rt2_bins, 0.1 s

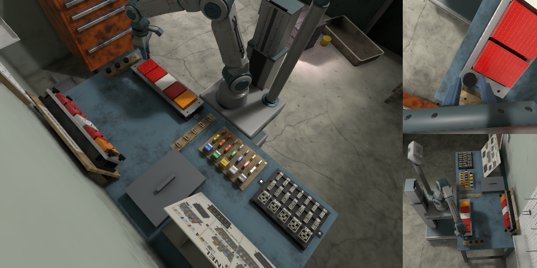R 278 -381 77, 0 0 -100, 83 56 0, 31. Base. Camera 713 377 873, -36 -30 -88, -71 70 5

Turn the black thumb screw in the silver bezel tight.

0 128 128 128 128 128 174 182 128 128 128
